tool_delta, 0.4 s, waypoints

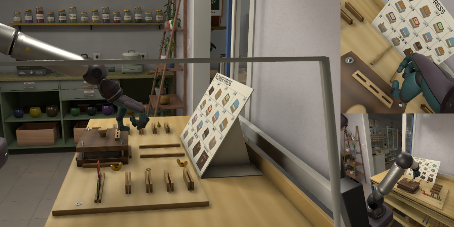R -124 326 1136, 3 100 1, 95 -3 32, 12, tips 18 28 107, 18 66 108, 6 43 74, -10 40 66, -21 39 60. Base. Camera 427, 0 23 97, 100 1 0

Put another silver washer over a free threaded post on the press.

R383509551500500500499t500500500i500500500m500500500r500500500l500500500
